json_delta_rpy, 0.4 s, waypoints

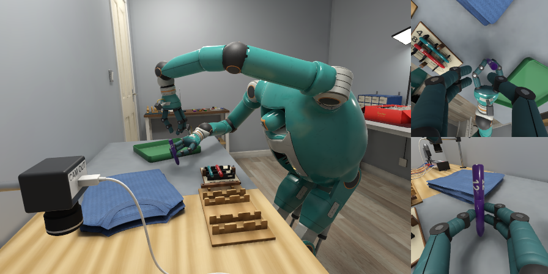R 525 -158 65, 77 57 -28, 59 -80 0, 11, tips 0 -14 145, 12 14 147, -12 14 147. L 532 -114 180, -13 -9 -99, 60 -80 0, 26, tips 0 22 146, 12 -21 147, -12 -21 147. Base. Camera 732 878 365, -31 -93 -21, -95 32 -4

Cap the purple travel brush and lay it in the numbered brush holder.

{"right": {"position": {"x": 0.7, "y": 9.9, "z": 27.6}, "rotation": {"roll": -14.6, "pitch": 14.8, "yaw": 6.8}, "grip": 0.00, "thumb": {"thumb_x": 0.0, "thumb_y": 14.2, "thumb_z": -6.1}, "index": {"index_x": 0.0, "index_y": -13.0, "index_z": -5.0}, "middle": {"middle_x": 0.0, "middle_y": -13.7, "middle_z": -5.7}}, "left": {"position": {"x": -23.5, "y": 64.7, "z": 30.0}, "rotation": {"roll": 1.1, "pitch": -0.7, "yaw": -6.3}, "thumb": {"thumb_x": 0.0, "thumb_y": 0.3, "thumb_z": 0.1}, "index": {"index_x": 0.0, "index_y": 0.4, "index_z": -0.1}, "middle": {"middle_x": 0.0, "middle_y": 0.5, "middle_z": 0.0}}}
